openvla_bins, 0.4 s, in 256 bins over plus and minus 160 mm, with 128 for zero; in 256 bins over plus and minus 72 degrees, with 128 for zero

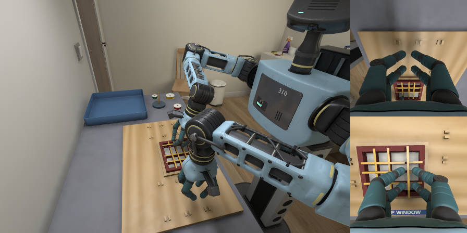R 15 101 698, -35 82 44, -23 -54 81, 13, tips 19 -14 131, 19 15 131, -19 14 131, -19 -14 131. L 60 206 484, -2 83 56, -97 11 -20, 9, tips 19 13 131, 19 -13 131, -19 -13 131, -19 13 131. Base. Camera 518, 2 -84 -55

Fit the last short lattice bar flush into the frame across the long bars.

120 130 126 128 128 128 27 128 128 128 128 128 128 128 128 128 128 129 128 128 128 128 128 128 128 21 128 128 128 128 128 128 128 128 128 128 128 128 128 128 128
